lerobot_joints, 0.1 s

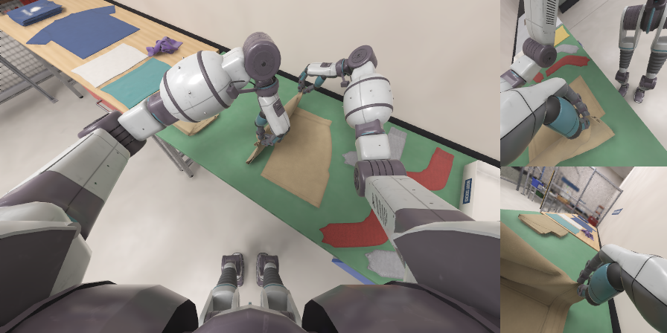R joints 48 22 -6 70 66 -76 -57, 828 -266 943, 16 22 -96, 55 79 27, 0, tips 24 52 152, 32 72 155, 6 69 154. L joints 66 24 -63 115 79 -99 -43, 474 -45 1032, 18 26 -95, 55 78 31, 0, tips 25 -54 150, 32 -71 154, 7 -66 152. Torso joints 554. Base. Head 0 63. Camera 111 0 1513, 45 0 -89, 0 -100 0
{"right_j1.pos": 47.7, "right_j2.pos": 22.1, "right_j3.pos": -6.2, "right_j4.pos": 69.6, "right_j5.pos": 65.7, "right_j6.pos": -75.9, "right_j7.pos": -56.7, "right_grip.pos": 0, "right_thumb_x.pos": 24.3, "right_thumb_y.pos": 51.5, "right_thumb_z.pos": 151.5, "right_index_x.pos": 32.3, "right_index_y.pos": 72.1, "right_index_z.pos": 155.2, "right_middle_x.pos": 5.8, "right_middle_y.pos": 68.6, "right_middle_z.pos": 153.7, "left_j1.pos": 66.2, "left_j2.pos": 23.8, "left_j3.pos": -62.7, "left_j4.pos": 114.6, "left_j5.pos": 78.9, "left_j6.pos": -98.7, "left_j7.pos": -43.0, "left_grip.pos": 0, "left_thumb_x.pos": 24.5, "left_thumb_y.pos": -53.8, "left_thumb_z.pos": 150.5, "left_index_x.pos": 31.6, "left_index_y.pos": -71.2, "left_index_z.pos": 154.5, "left_middle_x.pos": 6.6, "left_middle_y.pos": -65.7, "left_middle_z.pos": 152.2, "t1.pos": 553.7, "forward.pos": 0.0, "left.pos": 0.0, "turn_left.pos": 0.0, "pan.pos": 0.0, "tilt.pos": 62.9}

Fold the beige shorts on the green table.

{"right_j1.pos": 45.6, "right_j2.pos": 23.1, "right_j3.pos": -3.8, "right_j4.pos": 70.7, "right_j5.pos": 68.5, "right_j6.pos": -75.9, "right_j7.pos": -58.9, "right_grip.pos": 0, "right_thumb_x.pos": 26.0, "right_thumb_y.pos": 79.4, "right_thumb_z.pos": 138.5, "right_index_x.pos": 29.2, "right_index_y.pos": 48.6, "right_index_z.pos": 145.2, "right_middle_x.pos": 6.5, "right_middle_y.pos": 58.8, "right_middle_z.pos": 148.8, "left_j1.pos": 67.6, "left_j2.pos": 20.0, "left_j3.pos": -66.4, "left_j4.pos": 115.5, "left_j5.pos": 76.2, "left_j6.pos": -99.0, "left_j7.pos": -37.8, "left_grip.pos": 0, "left_thumb_x.pos": 25.7, "left_thumb_y.pos": -77.9, "left_thumb_z.pos": 139.1, "left_index_x.pos": 29.3, "left_index_y.pos": -49.8, "left_index_z.pos": 145.4, "left_middle_x.pos": 6.8, "left_middle_y.pos": -59.8, "left_middle_z.pos": 149.2, "t1.pos": 553.7, "forward.pos": 0.0, "left.pos": 0.0, "turn_left.pos": 0.0, "pan.pos": 0.0, "tilt.pos": 62.9}
